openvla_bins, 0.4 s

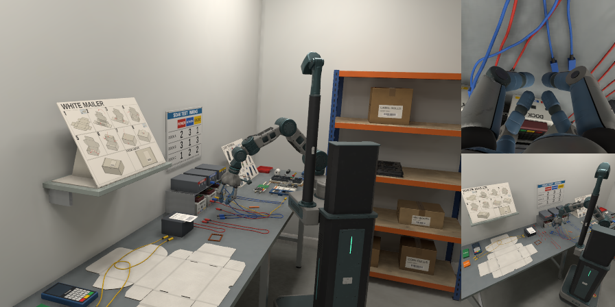R -32 248 2049, -29 94 20, -71 -7 -70, 22, tips 0 -21 157, 21 0 157, 0 21 157, -21 0 157. Base. Camera 731, 3 -98 -20

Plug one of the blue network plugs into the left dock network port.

131 132 106 128 102 138 35 128 128 128 128 128 128 128 128 128 128 128 128 128 128 128
